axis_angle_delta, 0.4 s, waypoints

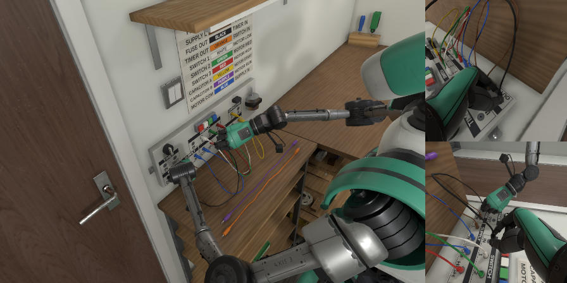R 562 43 193, 83 10 -55, -2 99 14, 0, tips 13 36 125, 16 58 126, 7 44 67, -10 42 59, -21 41 53. L 641 215 115, 82 18 -55, 8 90 42, 0, tips 16 -37 125, 16 -57 127, 7 -45 63, -10 -43 56, -22 -41 51. Base. Camera 26 596 831, 56 -54 -63, -74 -66 -9

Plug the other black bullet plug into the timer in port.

right position: 0.2 0.0 -0.1; rotation: -0.06 1.00 0.00 0.2; gripper: 0.0; thumb: 0.1 0.8 -0.2; index: 0.1 -0.8 -0.2; middle: 0.0 0.0 -0.1; ring: 0.0 0.0 0.0; little: 0.0 0.0 0.0
left position: -0.8 0.1 0.1; rotation: 0.12 -0.98 0.13 0.3; gripper: 0.2; thumb: 0.0 0.3 0.0; index: -0.1 -0.2 0.0; middle: 0.0 0.0 0.0; ring: 0.0 0.0 0.0; little: 0.1 0.0 0.1
base: 0.0 0.0 0.0
